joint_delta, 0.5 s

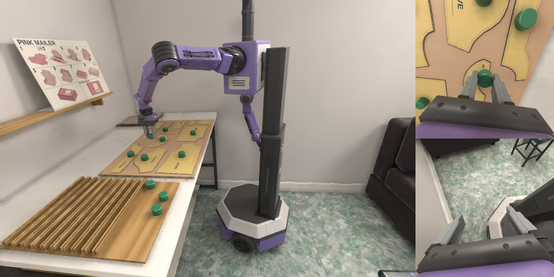R joints 17 6 -5 35 43 -32 -33, -78 -293 466, -65 14 -75, -1 98 19, 94. L joints 114 62 35 98 -64 -66 -29, 477 387 876, -1 0 -100, 97 25 -1, 33. Torso joints 815. Base. Camera -273 1137 1286, 43 -81 -41, -89 -44 -7

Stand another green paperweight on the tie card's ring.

R500500501501500501499500 L385245600309620498543490 B500500500
